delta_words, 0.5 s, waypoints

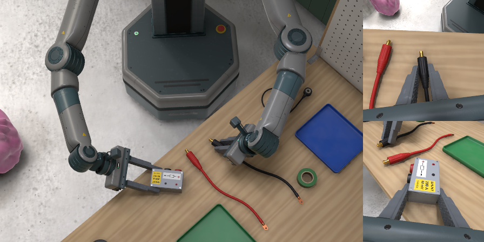R -93 1717 549, 81 57 -9, -10 0 -99, 60. L 119 1719 665, -40 87 30, 58 0 81, 21. Camera 1739, -1 92 40, 100 1 0

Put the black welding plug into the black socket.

R right 6 up 44 near 4 cw 9 close 10 L left 10 up 32 near 11 tipnear 1 ccw 17 tipright 4 close 20
